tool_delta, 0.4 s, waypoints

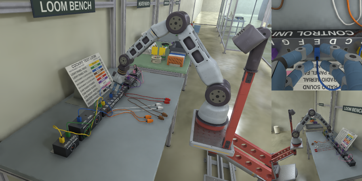R -121 581 1169, -31 94 11, -32 1 -95, 12, tips 18 -14 147, 18 13 147, -18 15 147, -18 -14 146. Base. Camera 679, 2 44 90, 100 -4 0

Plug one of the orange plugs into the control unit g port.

R536508436504532488518t500490500i500511500m500510500r500490500 B500500500
